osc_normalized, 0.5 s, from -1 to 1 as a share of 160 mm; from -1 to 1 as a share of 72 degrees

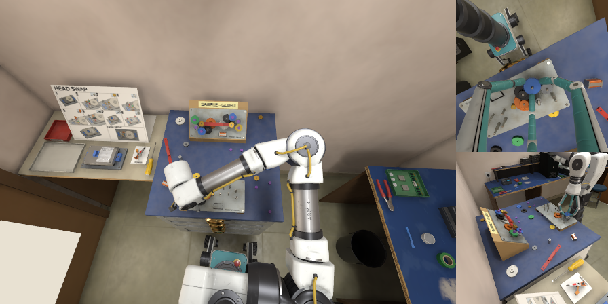R 311 184 53, -1 0 -100, 79 61 0, 36, tips 0 -24 199, 21 12 199, -21 13 199. Base. Camera 113 6 905, 47 6 -88, 13 -99 0

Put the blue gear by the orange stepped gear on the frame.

[0.000, 0.000, 0.000, 0.000, 0.000, 0.000, 0.42, 0.000, -0.054, 0.000, 0.047, 0.028, 0.001, -0.045, 0.029, 0.001, 0.000, 0.000, 0.000]
